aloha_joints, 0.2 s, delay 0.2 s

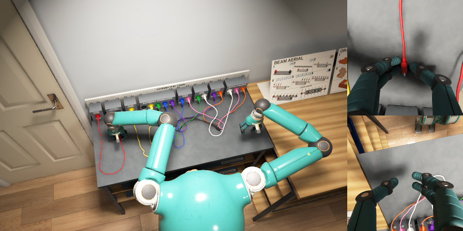R joints 121 104 -82 125 112 -92 -42, 381 -327 144, -1 1 -100, 0 100 1, 27, tips 0 -22 145, 12 22 147, -12 22 147. L joints 132 2 123 108 -96 -75 -161, 469 385 17, 4 -2 -100, -14 99 -3, 16, tips 0 17 145, 12 -16 147, -12 -16 147. Torso joints 410. Base. Camera -244 175 1384, 52 -8 -85, -11 -99 2
[2.307, 0.034, 2.148, 1.879, -1.672, -1.313, -2.807, 0.13, 0.000, 0.017, 0.145, 0.012, -0.016, 0.147, -0.012, -0.016, 0.147, 2.116, 1.808, -1.429, 2.173, 1.959, -1.602, -0.740, 0.21, 0.000, -0.022, 0.145, 0.012, 0.022, 0.147, -0.012, 0.022, 0.147, 0.410, 0.000, 0.000, 0.000]

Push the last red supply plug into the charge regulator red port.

[2.303, 0.035, 2.154, 1.875, -1.667, -1.313, -2.807, 0.00, 0.000, 0.012, 0.145, 0.012, -0.008, 0.147, -0.012, -0.007, 0.147, 2.117, 1.805, -1.428, 2.172, 1.959, -1.603, -0.738, 0.22, 0.000, -0.023, 0.145, 0.012, 0.021, 0.147, -0.012, 0.022, 0.147, 0.410, 0.000, 0.000, 0.000]
